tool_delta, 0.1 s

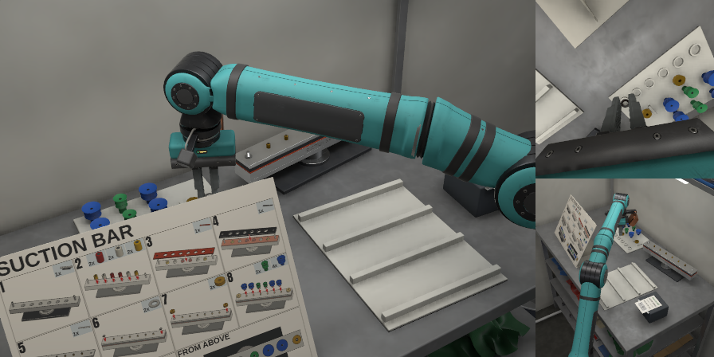R -141 721 955, -1 100 0, -100 -1 -3, 14. Base. Camera 849, -3 59 81, 100 4 0

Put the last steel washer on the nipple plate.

R438451489500500524497 B500500500
